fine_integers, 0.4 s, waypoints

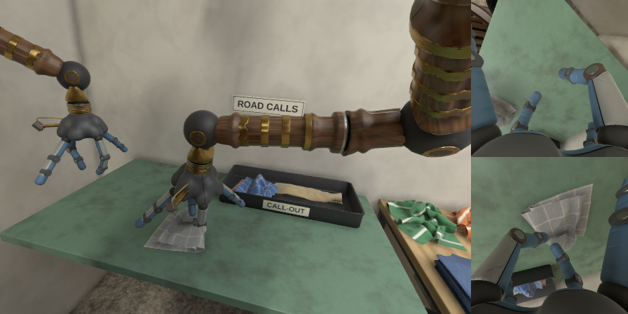R 470 39 84, 22 17 -96, 75 60 28, 13, tips 0 -16 177, 142 0 161, 0 16 177, -143 0 160. L 517 428 148, 0 0 -100, 11 99 0, 55, tips 0 37 179, 146 0 157, 0 -37 179, -146 0 157. Base. Camera -42 -196 485, 90 22 -36, 26 -96 6
46950,3860,8383,13014,26990,3845,1274,0,-1645,17749,14247,-23,16078,8,1589,17724,-14342,1,15981,51723,42823,14775,1662,31365,27,5455,0,3688,17914,14640,7,15716,7,-3727,17861,-14598,-11,15732,0,0,0

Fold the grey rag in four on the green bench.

46638,4774,7041,16009,24810,3710,719,0,-1742,17844,14604,-23,15805,8,1767,17871,-14561,1,15758,51748,42840,14747,1661,31366,26,5471,0,3698,17913,14678,7,15738,7,-3739,17857,-14638,-11,15791,0,4,-3
